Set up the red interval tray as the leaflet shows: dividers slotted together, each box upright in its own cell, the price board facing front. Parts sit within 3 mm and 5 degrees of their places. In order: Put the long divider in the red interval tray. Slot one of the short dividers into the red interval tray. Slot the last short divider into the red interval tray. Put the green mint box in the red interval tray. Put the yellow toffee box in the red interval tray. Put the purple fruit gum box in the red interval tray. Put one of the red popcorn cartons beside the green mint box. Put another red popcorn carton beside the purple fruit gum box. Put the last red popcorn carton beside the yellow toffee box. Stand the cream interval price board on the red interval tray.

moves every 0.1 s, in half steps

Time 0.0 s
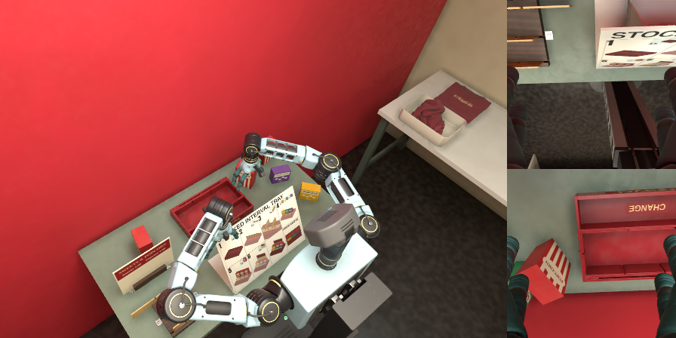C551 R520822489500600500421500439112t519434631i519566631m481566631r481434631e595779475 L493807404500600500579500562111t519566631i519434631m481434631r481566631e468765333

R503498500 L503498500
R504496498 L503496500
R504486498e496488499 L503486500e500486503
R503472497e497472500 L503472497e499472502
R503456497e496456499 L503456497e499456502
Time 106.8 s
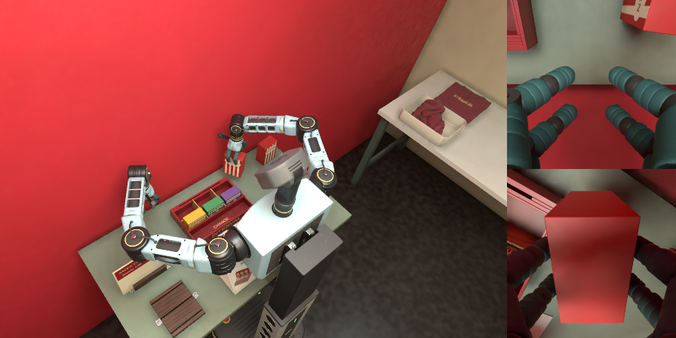C551 R504843538500600500530500595051t519467631i519534631m481534631r481466631e577774520 L413844462500600500424500435026t519521631i519479631m481480631r481521631e429786387

R428444454500456500500e432480488
R431462448500456500500e434490485
R436474445500456500500e439494483
R440484441500456500500e441494481
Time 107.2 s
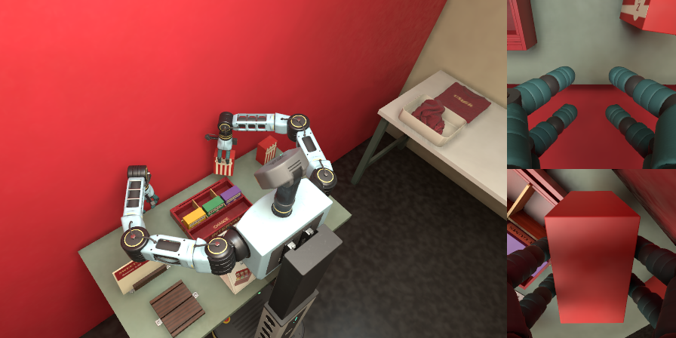C551 R492836530500600500505500600051t519467631i519534631m481534631r481466631e567771517 L413845462500600500424500435026t519521631i519479631m481480631r481521631e429786387

R446490438500456500500
R450494434500456500500
R453496431499454501500
R458498428499454501500
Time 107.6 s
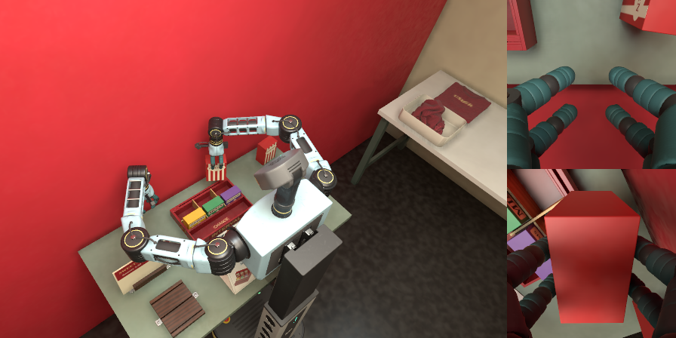C551 R484835521500600500483500598051t519467631i519534631m481534631r481466631e559770514 L413844462500600500424500435026t519521631i519479631m481480631r481521631e429786387

R464500425499454501500
R468500420499456501500
R472498419499456501500
R478498419500458500500
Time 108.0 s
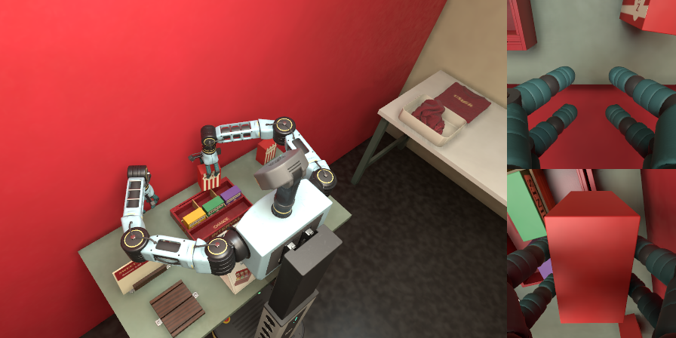C551 R476835506500600500454500589051t519467631i519534631m481534631r481466631e553770511 L413844462500600500424500435026t519521631i519479631m481480631r481521631e429786387

R484498424500462500500
R490498435500468500500
R494498453499476501500
R499498472
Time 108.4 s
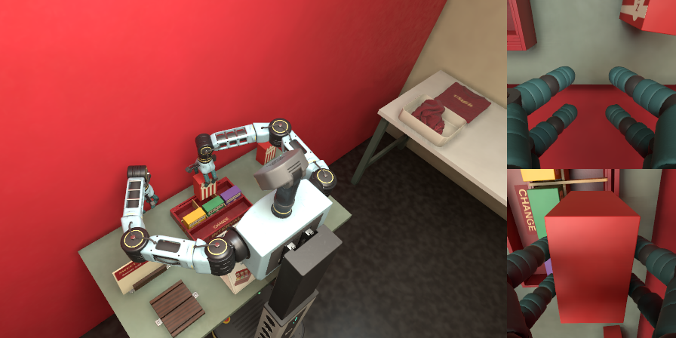C551 R473835495500600500438500578051t519467631i519534631m481534631r481466631e549770509 L413844462500600500424500435026t519521631i519479631m481480631r481521631e429786387

hold
hold
hold
R504510498501498501500
